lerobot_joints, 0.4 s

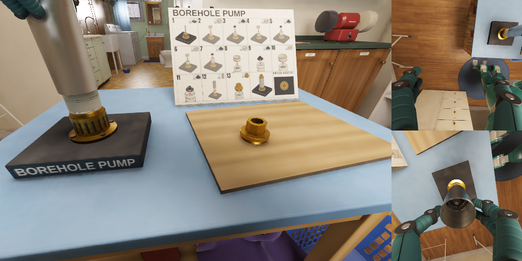R joints 127 12 -73 54 100 -96 -95, 498 149 234, -1 1 -100, -97 25 1, 52, tips 0 -34 145, 12 35 146, -12 35 146. L joints 34 138 0 68 -47 116 -96, 342 509 492, 0 0 -100, 0 -100 0, 126, tips 0 75 145, 12 -74 147, -12 -74 147. Torso joints 414. Base. Head -8 31. Camera 189 -12 207, 85 -11 -52, -13 -99 0
{"right_j1.pos": 127.0, "right_j2.pos": 12.1, "right_j3.pos": -72.8, "right_j4.pos": 54.2, "right_j5.pos": 99.9, "right_j6.pos": -96.5, "right_j7.pos": -95.3, "right_grip.pos": 41, "right_thumb_x.pos": 0.0, "right_thumb_y.pos": -33.9, "right_thumb_z.pos": 145.0, "right_index_x.pos": 11.5, "right_index_y.pos": 34.9, "right_index_z.pos": 146.3, "right_middle_x.pos": -11.5, "right_middle_y.pos": 34.8, "right_middle_z.pos": 146.3, "left_j1.pos": 33.7, "left_j2.pos": 138.4, "left_j3.pos": 0.5, "left_j4.pos": 68.2, "left_j5.pos": -47.5, "left_j6.pos": 115.6, "left_j7.pos": -96.1, "left_grip.pos": 100, "left_thumb_x.pos": 0.0, "left_thumb_y.pos": 75.1, "left_thumb_z.pos": 145.4, "left_index_x.pos": 11.5, "left_index_y.pos": -74.1, "left_index_z.pos": 146.5, "left_middle_x.pos": -11.5, "left_middle_y.pos": -74.1, "left_middle_z.pos": 146.5, "t1.pos": 413.9, "forward.pos": 0.0, "left.pos": 0.0, "turn_left.pos": 0.0, "pan.pos": -7.6, "tilt.pos": 31.1}

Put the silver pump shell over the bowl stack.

{"right_j1.pos": 124.3, "right_j2.pos": 11.8, "right_j3.pos": -72.6, "right_j4.pos": 55.6, "right_j5.pos": 97.8, "right_j6.pos": -95.1, "right_j7.pos": -131.7, "right_grip.pos": 29, "right_thumb_x.pos": 0.0, "right_thumb_y.pos": -14.9, "right_thumb_z.pos": 140.0, "right_index_x.pos": 11.5, "right_index_y.pos": 19.8, "right_index_z.pos": 143.3, "right_middle_x.pos": -11.5, "right_middle_y.pos": 19.7, "right_middle_z.pos": 143.3, "left_j1.pos": 33.6, "left_j2.pos": 138.3, "left_j3.pos": 0.5, "left_j4.pos": 68.4, "left_j5.pos": -47.5, "left_j6.pos": 115.5, "left_j7.pos": -96.0, "left_grip.pos": 100, "left_thumb_x.pos": 0.0, "left_thumb_y.pos": 75.1, "left_thumb_z.pos": 145.4, "left_index_x.pos": 11.5, "left_index_y.pos": -74.1, "left_index_z.pos": 146.5, "left_middle_x.pos": -11.5, "left_middle_y.pos": -74.1, "left_middle_z.pos": 146.5, "t1.pos": 414.6, "forward.pos": -0.1, "left.pos": 0.1, "turn_left.pos": 0.0, "pan.pos": -7.6, "tilt.pos": 31.1}
